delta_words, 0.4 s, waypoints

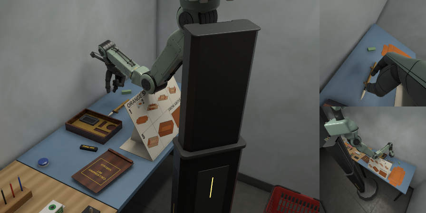R -247 963 1666, -21 93 -29, 55 36 75, 13, tips 20 34 148, 20 81 150, 8 52 89, -13 49 79. Base. Camera 1093, 1 54 84, 100 -2 0

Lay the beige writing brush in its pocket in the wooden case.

R right 11 down 16 away 6 tipnear 1 cw 26 tipleft 1 close 4t500505499i500496499m500501500r500500499 B500500500
